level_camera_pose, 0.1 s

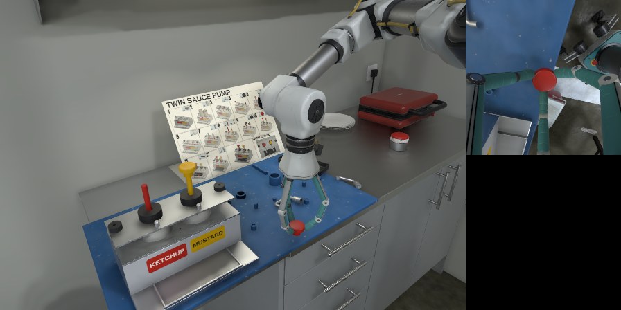R 125 470 574, 0 100 0, 30 0 -95, 31, tips 0 -21 198, 20 12 199, -18 11 199. Base. Camera 525, -2 43 90, 100 6 0
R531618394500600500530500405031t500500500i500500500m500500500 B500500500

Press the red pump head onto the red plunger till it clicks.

R521607392500600500530500405016t500511497i483490494m516491495
